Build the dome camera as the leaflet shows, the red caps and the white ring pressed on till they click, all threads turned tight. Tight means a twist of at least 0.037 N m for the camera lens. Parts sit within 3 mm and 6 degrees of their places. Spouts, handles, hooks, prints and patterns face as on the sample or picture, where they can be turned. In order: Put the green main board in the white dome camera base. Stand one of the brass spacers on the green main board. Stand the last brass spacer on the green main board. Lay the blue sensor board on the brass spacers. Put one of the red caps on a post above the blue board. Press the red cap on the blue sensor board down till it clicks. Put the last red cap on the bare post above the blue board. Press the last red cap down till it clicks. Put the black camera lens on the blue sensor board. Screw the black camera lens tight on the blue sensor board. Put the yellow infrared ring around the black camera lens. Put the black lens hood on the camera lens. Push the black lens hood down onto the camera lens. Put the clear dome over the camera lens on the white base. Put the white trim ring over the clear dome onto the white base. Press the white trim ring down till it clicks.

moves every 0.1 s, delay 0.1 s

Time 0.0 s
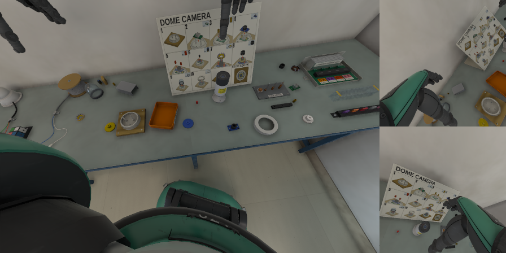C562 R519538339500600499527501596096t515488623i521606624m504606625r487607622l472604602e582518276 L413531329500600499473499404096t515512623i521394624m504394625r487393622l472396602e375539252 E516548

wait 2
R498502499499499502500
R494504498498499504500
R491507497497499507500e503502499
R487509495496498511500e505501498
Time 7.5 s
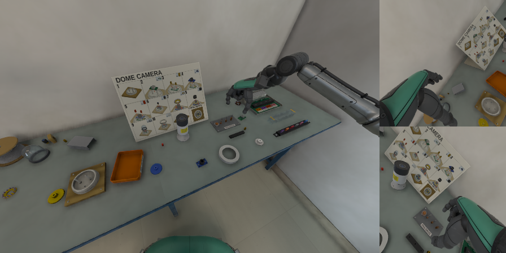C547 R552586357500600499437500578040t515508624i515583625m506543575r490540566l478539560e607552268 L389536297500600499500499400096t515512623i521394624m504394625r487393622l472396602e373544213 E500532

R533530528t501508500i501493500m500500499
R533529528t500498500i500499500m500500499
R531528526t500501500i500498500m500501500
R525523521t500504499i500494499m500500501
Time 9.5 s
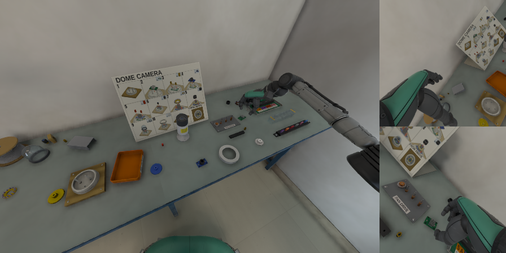C547 R572607375500600500437500578024t515520624i515573625m506543574r490540566l479539559e597556275 L389537297500600499500499400096t515512623i521394624m504394625r487393622l472396602e373544213 E500532

R498504499
R498505499
R498505500500501500500
R499505500
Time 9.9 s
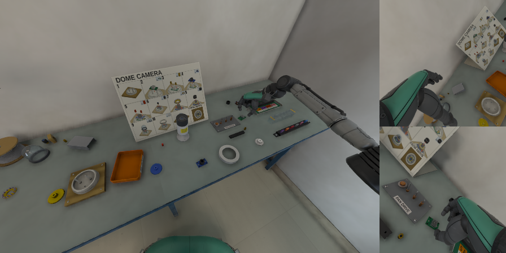C547 R571609374500600500438500578024t515520624i515573625m506543574r490540566l479539559e597557275 L389537297500600499500499400096t515512623i521394624m504394625r487393622l472396602e373544213 E500532

R499505499
R500505499
R500504500
R500504500
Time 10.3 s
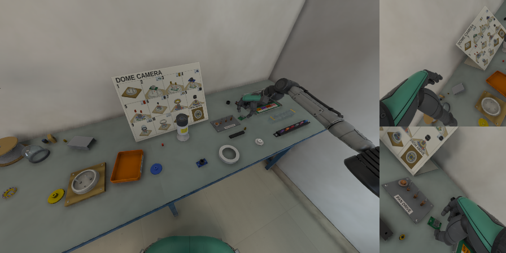C547 R571611374500600500438500579024t515520624i515573625m506543574r490540566l479539559e597558274 L389537297500600499500499400096t515512623i521394624m504394625r487393622l472396602e373544213 E500532

R500504500
R500504500
R500504500
R500503500
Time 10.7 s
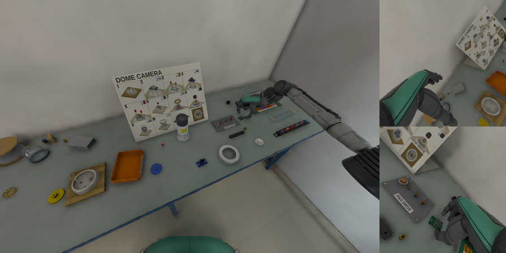C547 R570613374500600500438500579024t515520624i515573625m506543574r490540566l479539559e596559275 L389537297500600499500499400096t515512623i521394624m504394625r487393622l472396602e373544213 E500532

R500503500
R500503500
R501503500
R500503500
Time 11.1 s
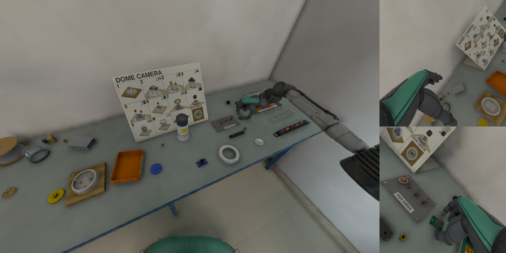C547 R571614375500600500438500579024t515520624i515573625m506543574r490540566l479539559e596559275 L389537297500600499500499400096t515512623i521394624m504394625r487393622l472396602e373544213 E500532

R500503499
R500500500
hold
R500500500
